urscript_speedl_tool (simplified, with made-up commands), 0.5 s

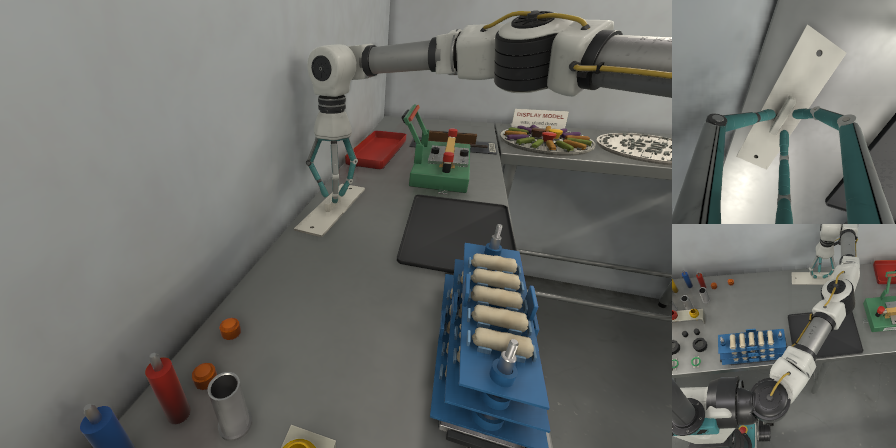R -12 375 762, 0 100 0, 91 0 -42, 31, tips 0 -22 199, 19 11 199, -19 12 200. Base. Camera 414, -1 52 86, 100 2 0

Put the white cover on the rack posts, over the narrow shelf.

speedl(in_tool([-0.001, 0.000, 0.015, 0.00, 0.00, 0.00]), a=5)
rq_move(210)
set_thumb([0.000, 0.000, 0.000])
set_index([0.000, 0.000, 0.000])
set_middle([0.003, -0.002, 0.000])
set_base([0.000, 0.000, 0.000])
